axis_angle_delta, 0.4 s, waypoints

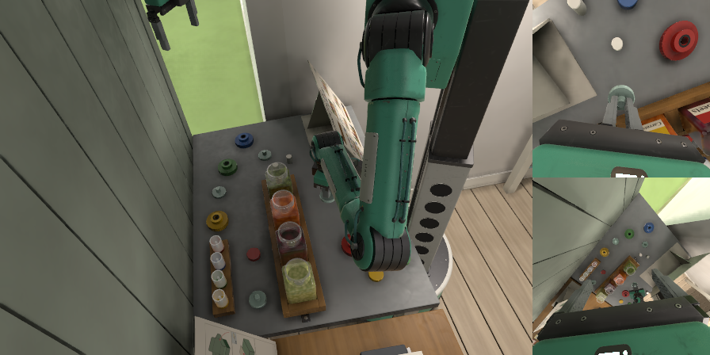R 594 187 613, 0 0 -100, -20 -98 0, 110. L 222 209 96, 0 1 -100, 16 99 1, 15. Base. Camera 63 951 1062, 29 -59 -75, -95 -30 -13

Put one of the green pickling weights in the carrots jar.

right position: 0.0 0.0 0.0
left position: 4.2 3.2 8.7; rotation: -0.01 0.01 -1.00 29.5; gripper: 0.8
base: 0.0 0.0 0.0
